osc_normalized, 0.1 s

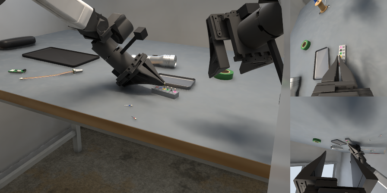R 630 -69 911, 45 68 -57, -84 54 -2, 75. L 661 119 834, 40 -65 -65, -91 -18 -38, 3. Camera 101 -252 1085, 73 55 -40, 61 -79 3

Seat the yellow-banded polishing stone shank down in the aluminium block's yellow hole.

[0.000, 0.000, 0.000, 0.000, 0.000, 0.000, -1.00, 0.000, 0.000, 0.000, 0.000, 0.000, 0.000, 0.95]
